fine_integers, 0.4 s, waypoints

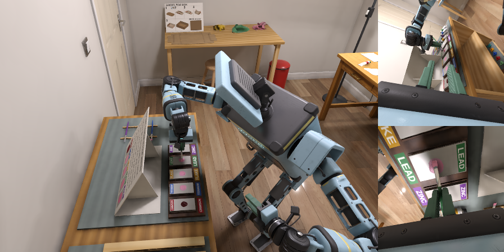R 418 -238 83, -9 -17 -98, 87 -49 0, 8. L 417 231 192, -13 -97 -21, -12 22 -97, 28. Base. Camera 887 565 972, -42 -65 -63, -83 55 -1
41756,-23791,8338,26204,15267,-2496,789,41661,23128,19156,169,-23099,18540,2813,0,0,0

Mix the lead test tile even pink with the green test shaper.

40782,-25884,8325,26205,15280,-2473,517,41623,23075,19197,164,-23102,18542,2813,-6,-2,-1
